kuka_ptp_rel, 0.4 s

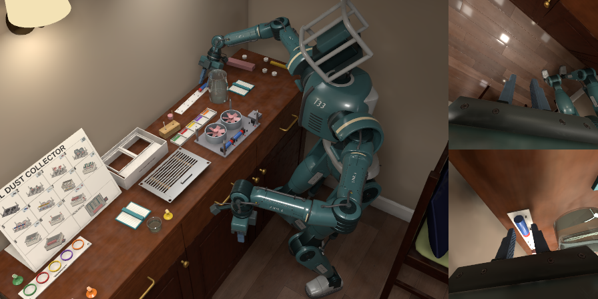R joints 63 93 -81 73 -52 56 -76, 414 -596 32, 45 29 -84, -65 76 -9, 32. L joints 86 62 -81 93 88 -95 5, 481 355 107, 0 0 -100, -45 -89 0, 29. Torso joints 375. Base. Camera 705 1220 1359, -14 -70 -70, -97 23 -4

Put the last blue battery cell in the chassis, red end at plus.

R: PTP_REL {A1 -0.62, A2 -1.19, A3 -0.49, A4 -0.58, A5 0.33, A6 -1.25, A7 -0.26}
R: GRIP(32.2)
